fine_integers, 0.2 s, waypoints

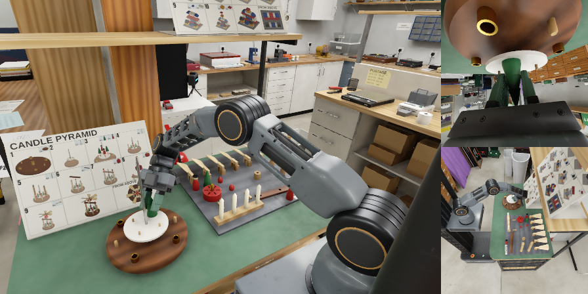R 514 292 104, -47 48 -74, -70 -71 -1, 26. Base. Camera -103 389 622, 78 -42 -47, -47 -88 2
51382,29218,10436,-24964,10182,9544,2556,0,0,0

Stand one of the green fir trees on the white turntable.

51364,29228,10385,-25063,10274,9515,3956,27,0,2
